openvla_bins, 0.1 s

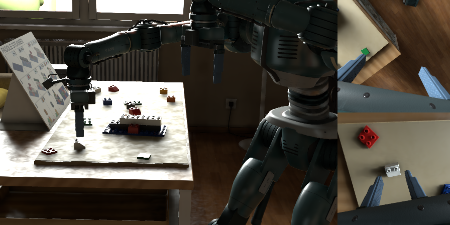R -251 49 1585, -2 96 26, -20 -26 95, 45. L 81 -96 1416, -2 97 25, 61 21 -77, 110. Base. Camera 520, 2 -97 -25

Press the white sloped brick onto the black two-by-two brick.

128 128 128 127 127 128 105 128 128 128 128 128 128 255 128 128 128
